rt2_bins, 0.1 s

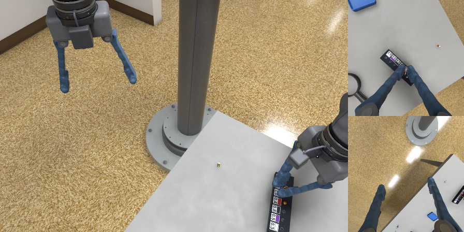R 504 -310 227, 0 0 -100, -8 100 0, 124. L 713 68 61, 4 -28 -96, -99 -14 0, 6. Camera 925 -199 628, -61 7 -79, 11 99 0

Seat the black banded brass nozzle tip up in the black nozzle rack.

0 128 128 128 128 128 128 0 133 128 127 105 118 150 243
